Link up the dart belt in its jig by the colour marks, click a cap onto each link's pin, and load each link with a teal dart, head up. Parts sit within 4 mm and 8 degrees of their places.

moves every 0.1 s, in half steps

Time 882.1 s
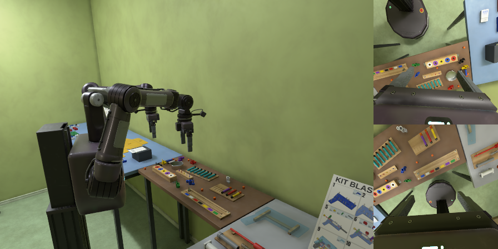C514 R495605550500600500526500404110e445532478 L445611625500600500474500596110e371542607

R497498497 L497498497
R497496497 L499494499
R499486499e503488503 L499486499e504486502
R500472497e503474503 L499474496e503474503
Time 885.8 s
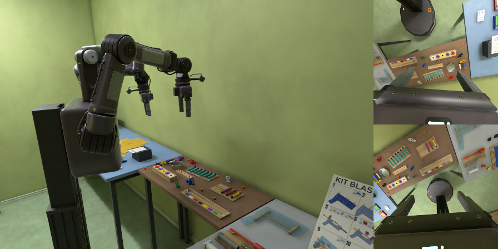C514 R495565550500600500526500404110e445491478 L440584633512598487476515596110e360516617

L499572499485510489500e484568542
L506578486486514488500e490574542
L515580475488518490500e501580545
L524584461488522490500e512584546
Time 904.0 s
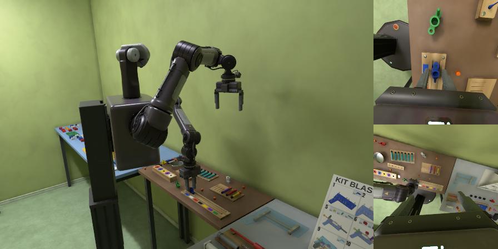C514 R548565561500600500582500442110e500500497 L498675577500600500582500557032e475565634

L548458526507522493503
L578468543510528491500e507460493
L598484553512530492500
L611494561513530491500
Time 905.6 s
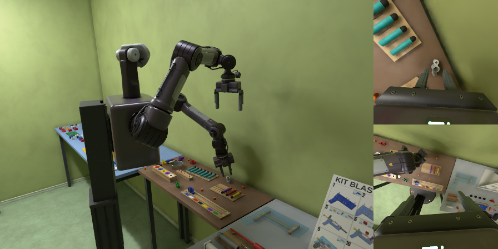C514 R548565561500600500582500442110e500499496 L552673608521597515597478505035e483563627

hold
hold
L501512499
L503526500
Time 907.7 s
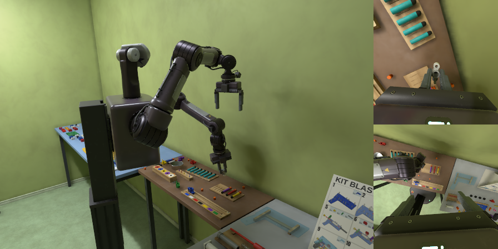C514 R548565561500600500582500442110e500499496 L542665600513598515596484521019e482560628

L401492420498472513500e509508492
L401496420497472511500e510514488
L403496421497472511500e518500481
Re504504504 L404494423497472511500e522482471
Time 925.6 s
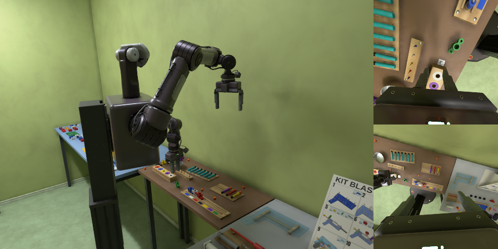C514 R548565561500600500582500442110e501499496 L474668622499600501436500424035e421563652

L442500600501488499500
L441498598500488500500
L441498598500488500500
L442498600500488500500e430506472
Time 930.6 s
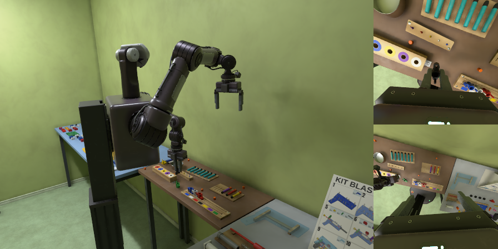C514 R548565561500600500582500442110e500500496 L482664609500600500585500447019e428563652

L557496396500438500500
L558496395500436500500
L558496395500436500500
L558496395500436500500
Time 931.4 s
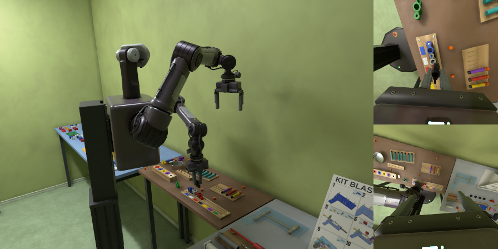C514 R548565561500600500582500442110e500500497 L508663564499600500592501538019e481566629

L543496417500450500500e560496426
L534500439500462497500
L518512467500480497500
L505524490
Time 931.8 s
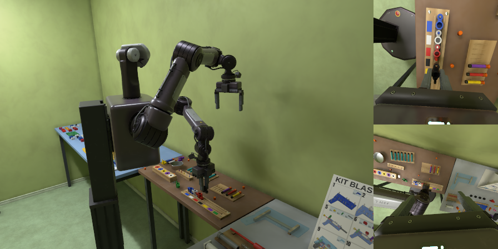C514 R548565561500600500582500442110e500500497 L515665553500600501581500558019e491567616

L499524501
L497516500
L497510500500498500500
L497506500
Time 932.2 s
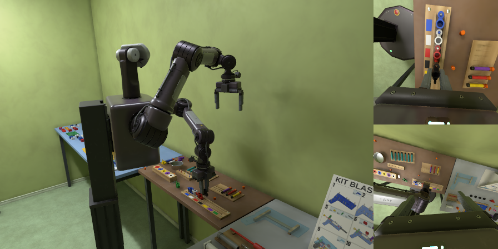C514 R548565561500600500582500442110e500500497 L515668554500600500581500559019e491570616

L499502499500500500500
L499500499
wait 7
L497500500
hold
hold
hold
hold
hold
hold
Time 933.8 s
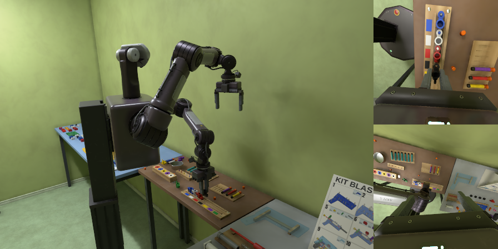C514 R548565561500600500582500442110e500500497 L514669554500600500581500559019e491570616

L499506501
L499514501
L499514499
L499508499
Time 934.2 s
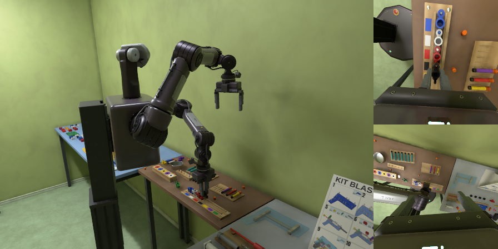C514 R548565561500600500582500442110e500500497 L514671554500600500581500559019e490572616

L499504499
L499502499
L500502497
L499506499
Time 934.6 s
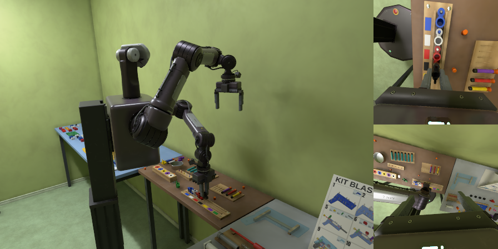C514 R548565561500600500582500442110e500500497 L515672554500600500581500559019e491572616

L499512499
L499518499
L499522499
L497520500
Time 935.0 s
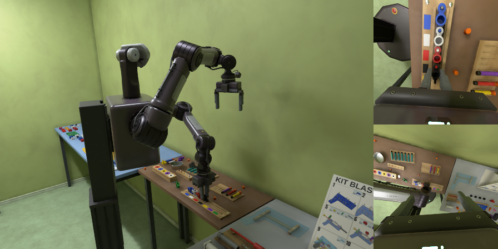C514 R548565561500600500582500442110e500500497 L514677554500600500581500559019e491574615

L497512500
hold
hold
L499500499500500500513
hold
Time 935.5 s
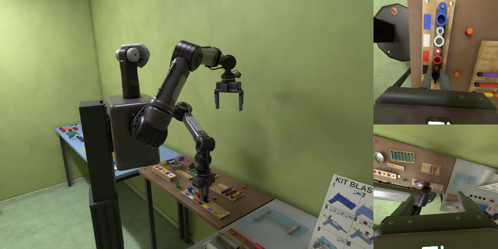C514 R548565561500600500582500442110e500500497 L514678554500600500581500559019e490575615

hold
hold
hold
hold
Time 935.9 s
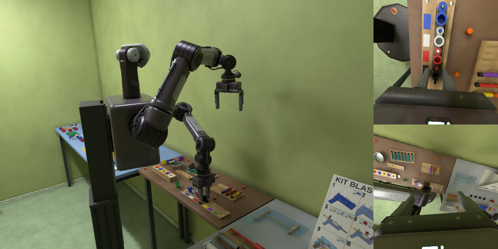C514 R548565561500600500582500442110e500500497 L514678554500600500581500559032e490575615

L499490499500502500490
L500474500500504500500
L492460515500518500500e496466517
L476456541500542500500
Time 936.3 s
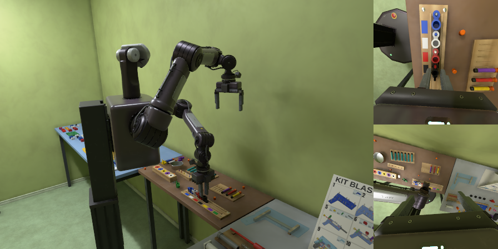C514 R548565561500600500582500442110e500500497 L514673555500600500585500553023e490572616

L463464572500558500500
L452482596500562500500
L446496607500562500500e427466581
L445500608500562500500e421466576
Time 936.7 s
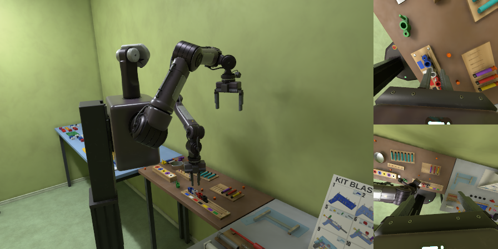C514 R548565561500600500582500442110e500500497 L503668578500600500600500504022e477563633

L446500607500562500500
Re504504504 L446500607501562501500e391494568
L446498607501564501500e376512563
L445498608501564499500e365510551
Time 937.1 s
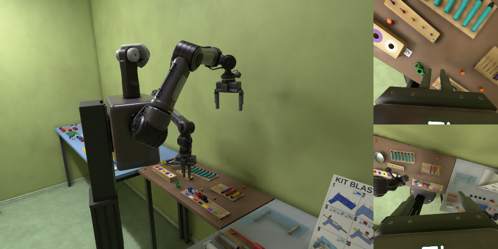C514 R548565561500600500582500442110e501500496 L491668602500600500591500458022e453561648

L446500610501564499500e361512535
L446498610500564500500
L445498608501564501500
L446500607501564501500
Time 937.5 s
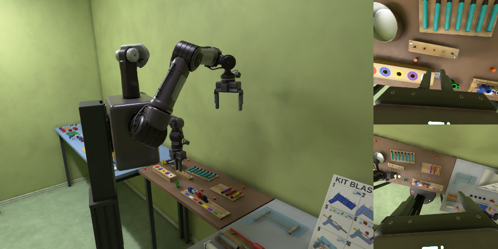C514 R548565561500600500582500442110e500500497 L479668626500600500561500421022e423562652

L448498608500562500500
L448498608501562499500
L446498607501564499500
L445498608501564501500
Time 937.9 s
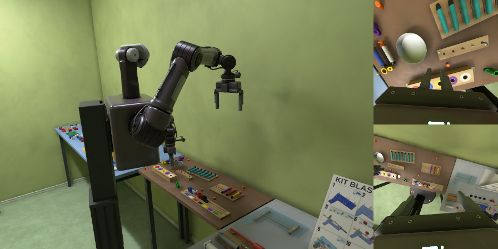C514 R548565561500600500582500442110e501500497 L468668647501600499524499403022e403564648

L448498608501564501500
L448498608500564500500
L448498605501564499500
L448498603501562499500
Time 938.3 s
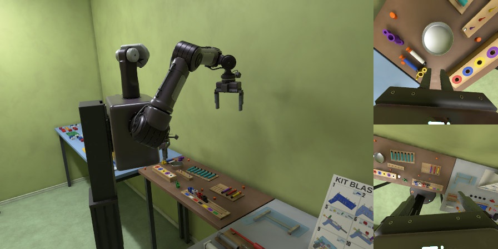C514 R548565561500600500582500442110e501500497 L455669674500600499471499404022e396564646

L452498593501556501500
L463498575501546501500
L477504549503530500500
L489516521501514499500
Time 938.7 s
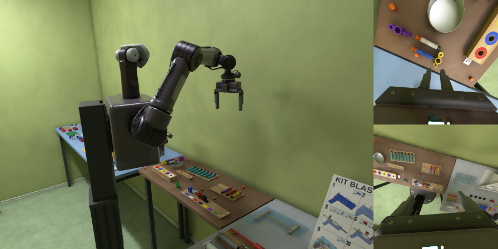C514 R548565561500600500582500442110e501500496 L448670689500600500445500417022e398563647

L496520501
L499514496
L499508496
L500504497
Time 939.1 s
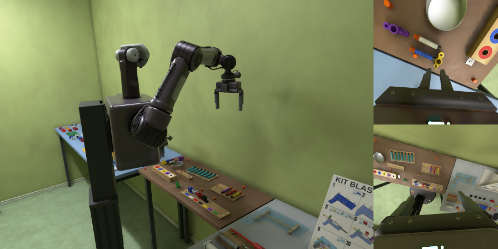C514 R548565561500600500582500442110e501500496 L448673689500600500444500417022e400563647

hold
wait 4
L499496496
hold
hold
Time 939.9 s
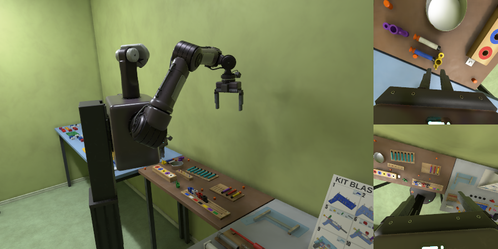C514 R548565561500600500582500442110e501500496 L448673689500600500444500417022e400563647

hold
L500512497
L499524496
L499528496
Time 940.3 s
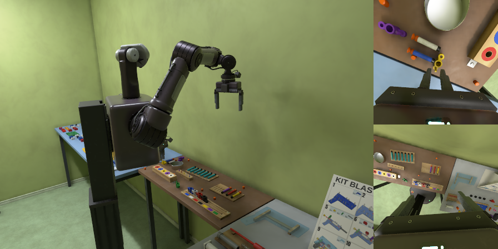C514 R548565561500600500582500442110e501500496 L448677689500600500444500417022e401564648

L499526499501500501495
L499516499
L500504497500500500495
L497498497
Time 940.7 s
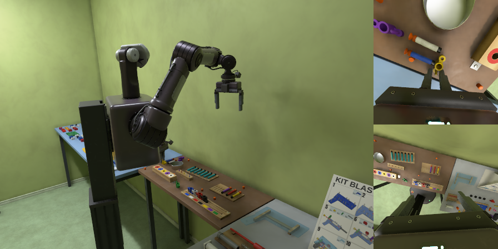C514 R548565561500600500582500442110e501500496 L448680689500600500444500417017e404564649

L497496497500500500495
hold
L499498499501500499495
hold
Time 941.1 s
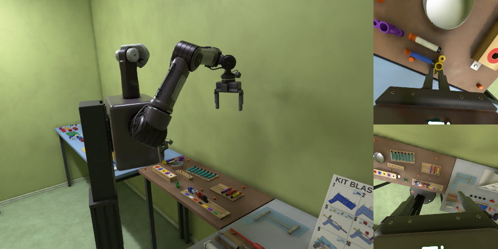C514 R548565561500600500582500442110e501500496 L448680689500600500444500417012e404564649

L497498497500500500497
hold
L500496497500500500497
hold
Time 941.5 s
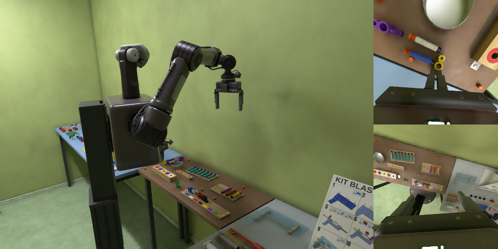C514 R548565561500600500582500442110e501500496 L448680689500600500444500417005e404564649

hold
L497494497
L496488496
L496474496
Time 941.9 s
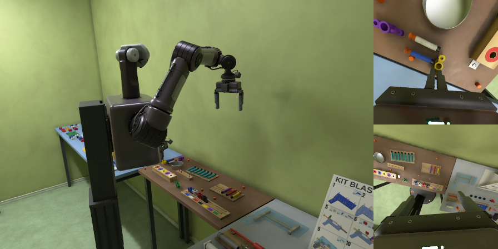C514 R548565561500600500582500442110e501500496 L447678688500600500444500417005e403564649

L500458494500496500500
L508440482500478500500
L519430461500458500500
L534448428500444500500
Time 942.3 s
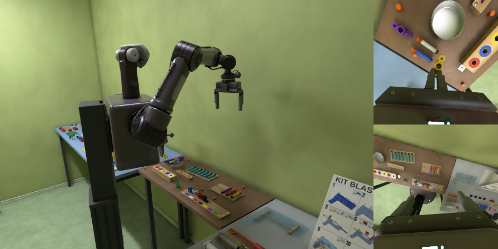C514 R548565561500600500582500442110e501500496 L451666683500600500464500407005e396563646

L548478399500436500500
L556494386500434500500
L557498385499434501500
L556498386499434499500
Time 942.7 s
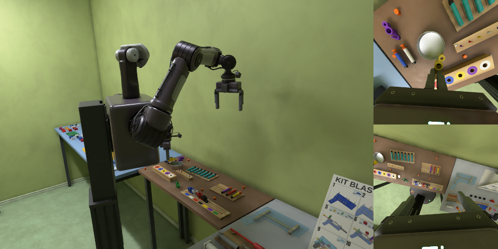C514 R548565561500600500582500442110e501500497 L463665658500600500513500401005e397563646

L556496386499434499500
L556496386500434500500
L556496386500434500500e577502524
L556496386499434499500e590496521
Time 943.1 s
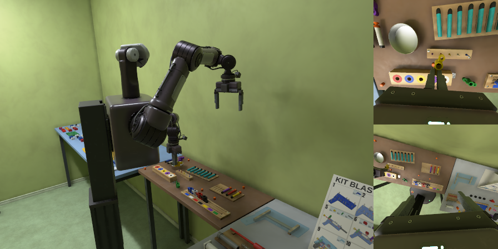C514 R548565561500600500582500442110e501500496 L476664634500600500559500419005e409563650

L556496386499434499500e606494514
L556496386500434500500
L556496386500432500500
L554496385500432500500
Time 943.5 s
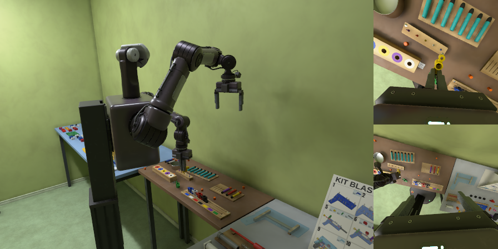C514 R548565561500600500582500442110e501500497 L489664609500600501590500457005e434563652

L556496386500434500500
L556496386500434500500e626514460
L556496383499434499500e621514445
L556496383499434499500e619502431
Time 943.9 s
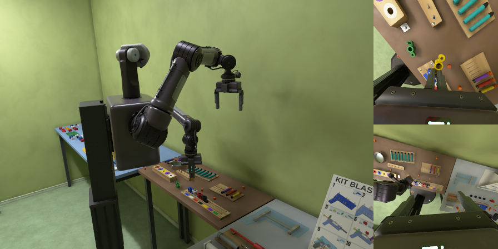C514 R548565561500600500582500442110e501500497 L500663587500600500600500499005e463566643

L556496386500434500500e612502418
L556496386500434500500e603498408
L554496385500434500500e589500404
L554494388500434500500e576496400
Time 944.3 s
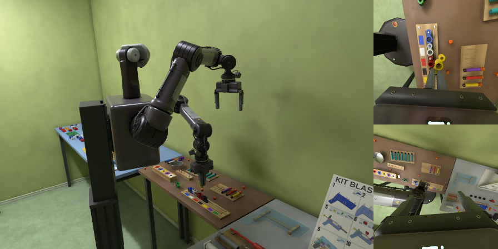C514 R548565561500600500582500442110e500500497 L513663563499600501588500547005e486566624

L552496392499438499500e564498398
L545496410500448497500e544504415
L531500430499460499500e531502430
L516512464500478500500e517498457
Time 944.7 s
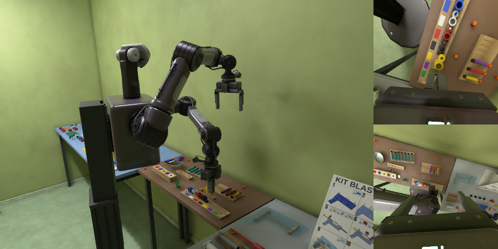C514 R548565561500600500582500442110e500500497 L523663541499600500561500579005e497566605

L505524490e506502480
L499524501e502510493
L499516501499500499500e499510501
L497510500e500504500
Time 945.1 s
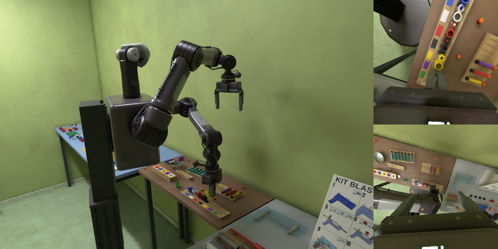C514 R548565561500600500582500442110e501500497 L524668541500600500560500580005e497567602

Le500502500
L497500500
L497500500
hold
L499500499
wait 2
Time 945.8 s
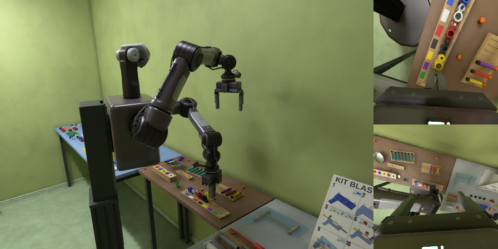C514 R548565561500600500582500442110e500500497 L524668541500600500560500580005e498567602

hold
hold
hold
L497500503
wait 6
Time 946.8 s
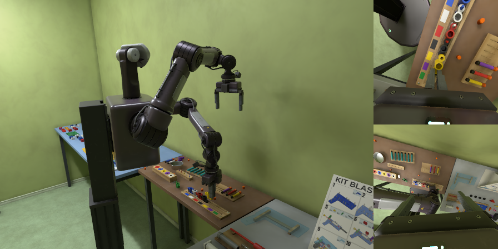C514 R548565561500600500582500442110e500500497 L524668542500600500560500580005e497567602

L499508499501502501500
L497516500501504501500
L497512500500504500500
L499506499
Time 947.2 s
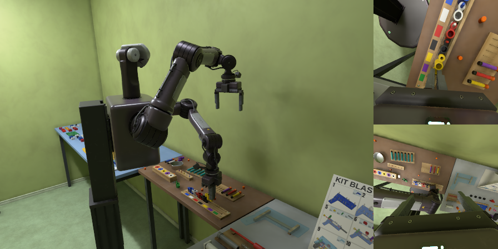C514 R548565561500600500582500442110e500500497 L523671542499600500562500578005e498569601

L499504499
L499504499
hold
L500504500
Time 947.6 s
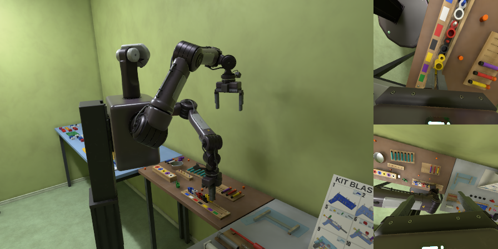C514 R548565561500600500582500442110e500500497 L524672542499600500562500578005e498569601

L500512500
L497520500
L497522500
L497520500
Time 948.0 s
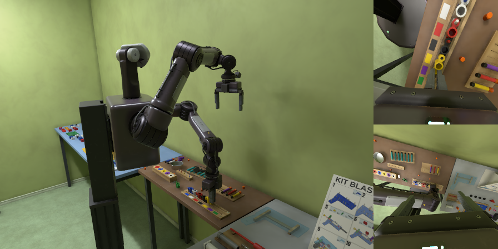C514 R548565561500600500582500442110e500500497 L524676542499600500562500578005e498572600

L497512500
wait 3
L499502499500500500527
hold
hold
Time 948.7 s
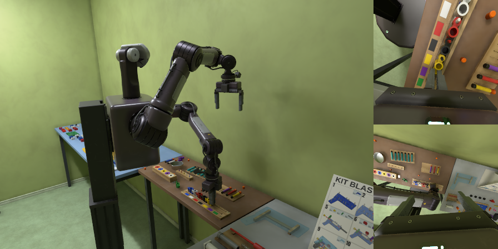C514 R548565561500600500582500442110e501500497 L524677542499600500562500578005e497572600

hold
hold
hold
hold
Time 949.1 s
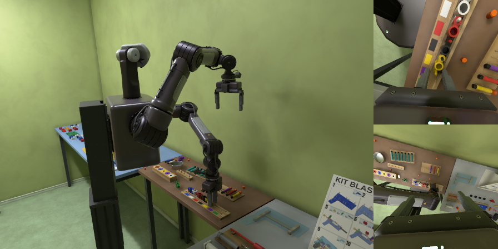C514 R548565561500600500582500442110e500500497 L524678542499600500562500578032e497573600

hold
L497488500
L499474501500498500500
L495462515500492500500
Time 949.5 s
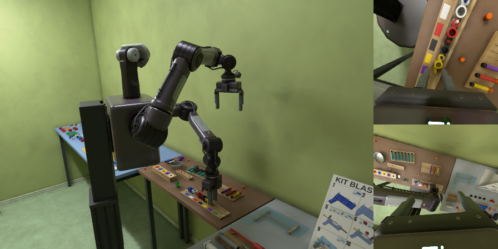C514 R548565561500600500582500442110e500500497 L523674542499600500561500579032e497571601

L486456543500482500503
L479464577500474500500e470474577
L473484601500472500500e457482589
L470498615500472500500e445490591
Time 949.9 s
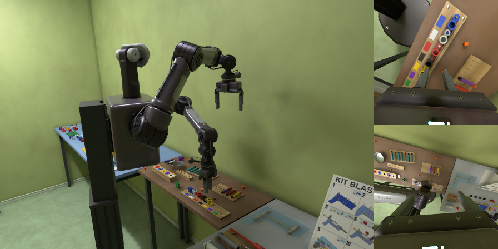C514 R548565561500600500582500442110e501500497 L519668560499600500545500589035e491567616

L467500618500474500500e436492589
L467498615500474500500e427488586
L469498613501472501500e423492576
L469500613501472501500e421490568
